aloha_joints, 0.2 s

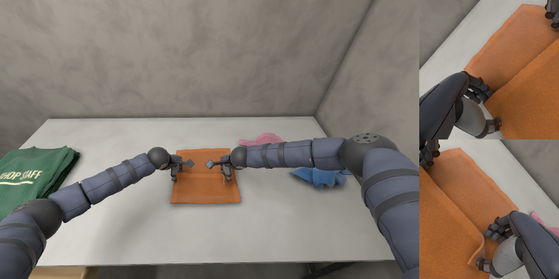R joints 77 22 -116 81 49 -44 73, 577 -73 831, -14 -3 -99, 97 21 -14, 41, tips 15 19 124, 21 74 126, 4 74 125, -12 75 122, -28 76 109. L joints 47 32 -68 84 34 -61 45, 578 141 830, -14 2 -99, -98 15 14, 40, tips 15 -19 124, 21 -74 125, 4 -75 125, -12 -75 121, -28 -77 109. Torso joints 781. Base. Head 0 45. Camera 132 0 1495, 71 0 -71, 0 -100 0
[0.812, 0.553, -1.189, 1.471, 0.597, -1.068, 0.787, 0.42, 0.015, -0.019, 0.124, 0.021, -0.074, 0.125, 0.004, -0.075, 0.125, -0.012, -0.075, 0.121, -0.028, -0.077, 0.109, 1.352, 0.378, -2.029, 1.408, 0.860, -0.770, 1.271, 0.42, 0.015, 0.019, 0.124, 0.021, 0.074, 0.126, 0.004, 0.074, 0.125, -0.012, 0.075, 0.122, -0.028, 0.076, 0.109, 0.781, 0.000, 0.000, 0.000, -0.001, 0.785]

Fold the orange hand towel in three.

[0.811, 0.552, -1.189, 1.471, 0.587, -1.062, 0.791, 0.42, 0.015, -0.019, 0.124, 0.021, -0.075, 0.125, 0.004, -0.074, 0.124, -0.012, -0.075, 0.121, -0.028, -0.077, 0.109, 1.349, 0.378, -2.027, 1.407, 0.846, -0.768, 1.279, 0.42, 0.015, 0.018, 0.124, 0.021, 0.074, 0.126, 0.004, 0.075, 0.126, -0.012, 0.075, 0.122, -0.028, 0.076, 0.109, 0.781, 0.000, 0.000, 0.000, -0.001, 0.785]
